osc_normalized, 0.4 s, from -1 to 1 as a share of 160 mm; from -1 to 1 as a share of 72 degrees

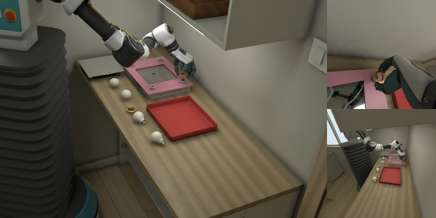R 320 -630 87, 0 0 -100, 0 -100 0, 35, tips 15 21 124, 24 70 125, 6 71 125, -10 41 58, -21 40 53. Base. Camera -1415 -756 1033, 83 10 -55, 16 -99 6

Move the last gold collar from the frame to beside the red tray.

[-0.038, -0.059, -0.009, 0.001, 0.000, -0.014, 0.58, 0.000, 0.000, 0.000, 0.000, 0.000, 0.000, 0.000, 0.000, 0.000, -0.001, 0.004, -0.008, -0.003, 0.005, -0.011, 0.000, 0.000, 0.000]
